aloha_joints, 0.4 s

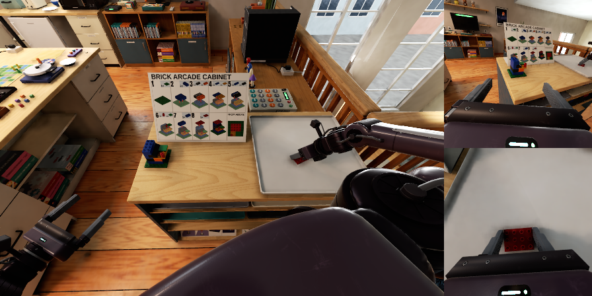R joints 77 115 -111 109 -30 -3 -95, 328 -557 22, 45 -4 -89, -9 -100 0, 63. L joints 58 86 -105 117 21 23 -119, 461 198 130, 60 -78 -19, -79 -61 0, 110. Torso joints 771. Base. Head -31 51. Camera 118 -40 616, 54 -32 -78, -51 -86 0
[1.016, 1.502, -1.839, 2.034, 0.363, 0.397, -2.070, 1.00, 1.343, 2.006, -1.930, 1.897, -0.531, -0.045, -1.662, 0.57, 0.771, 0.000, 0.000, 0.000, -0.534, 0.892]

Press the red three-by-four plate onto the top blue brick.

[1.017, 1.503, -1.838, 2.035, 0.362, 0.397, -2.070, 1.00, 1.358, 2.021, -1.918, 1.914, -0.558, -0.049, -1.662, 0.48, 0.771, 0.000, 0.000, 0.000, -0.532, 0.892]
